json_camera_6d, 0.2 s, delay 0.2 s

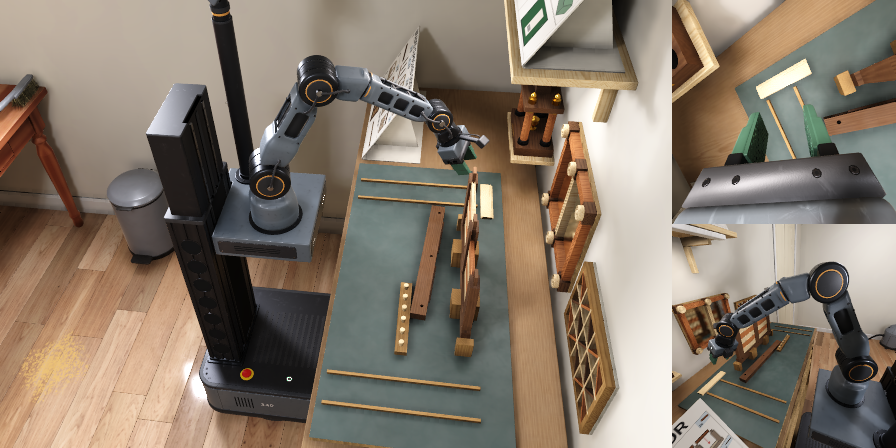R 366 -171 1737, 53 60 59, -39 80 -46, 46. Base. Camera 1322, -3 -70 -72
{"arm": {"position": [0.366, -0.171, 1.737], "rotation": [0.749, -0.013, -0.663, -0.393, 0.797, -0.459], "gripper": 0.046}, "base": [0.000, 0.000, 0.000]}

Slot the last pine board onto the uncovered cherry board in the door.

{"arm": {"position": [0.408, -0.173, 1.785], "rotation": [0.504, 0.481, -0.717, -0.809, 0.554, -0.196], "gripper": 0.046}, "base": [0.000, 0.000, 0.000]}
